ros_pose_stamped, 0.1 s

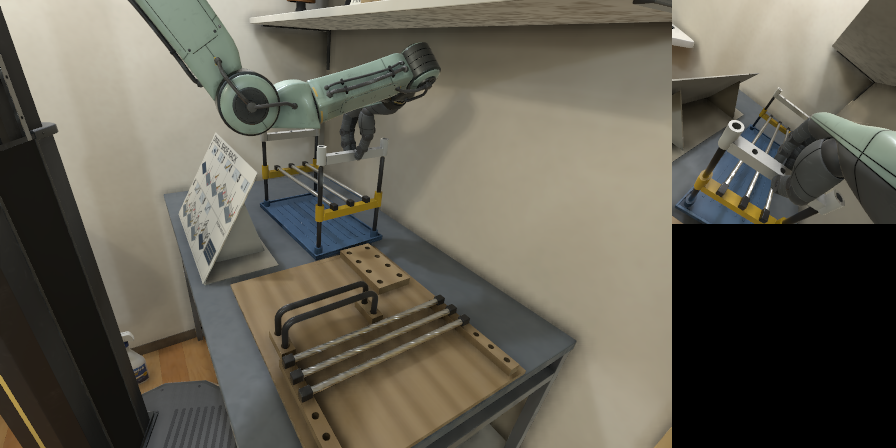R 529 273 291, -8 15 -99, -43 89 17, 15, tips 19 39 148, 30 72 150, 8 73 150, -13 52 67. Base. Camera 365 -568 524, 13 88 -46, 99 -12 5
pose: {position: {x: 0.5290, y: 0.2734, z: 0.2914}, orientation: {x: 0.222, y: -0.971, z: -0.083, w: 0.022}}
gripper: {position: 0.0150}
thumb: {thumb_x: 0.0192, thumb_y: 0.0386, thumb_z: 0.1484}
index: {index_x: 0.0304, index_y: 0.0723, index_z: 0.1501}
middle: {middle_x: 0.0079, middle_y: 0.0731, middle_z: 0.1496}
ring: {ring_x: -0.0133, ring_y: 0.0522, ring_z: 0.0671}
base: {forward: 0.0000, left: 0.0000, turn_left: 0.000}

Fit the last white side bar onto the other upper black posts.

pose: {position: {x: 0.5290, y: 0.2735, z: 0.2873}, orientation: {x: 0.221, y: -0.971, z: -0.083, w: 0.022}}
gripper: {position: 0.0004}
thumb: {thumb_x: 0.0215, thumb_y: 0.0575, thumb_z: 0.1426}
index: {index_x: 0.0289, index_y: 0.0626, index_z: 0.1471}
middle: {middle_x: 0.0074, middle_y: 0.0654, middle_z: 0.1467}
ring: {ring_x: -0.0133, ring_y: 0.0523, ring_z: 0.0671}
base: {forward: 0.0002, left: 0.0000, turn_left: 0.000}
